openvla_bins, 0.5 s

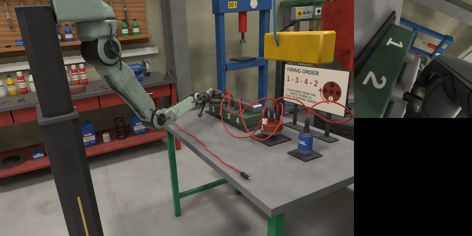R 305 -115 1667, 97 11 19, -13 -44 89, 4, tips 22 38 129, 25 67 131, 8 54 75, -14 52 67. Base. Camera 575, -8 -94 -32

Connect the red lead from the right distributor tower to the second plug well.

129 131 129 129 139 130 0 129 133 125 130 124 123 128 128 128 128 128 128 128 128 128
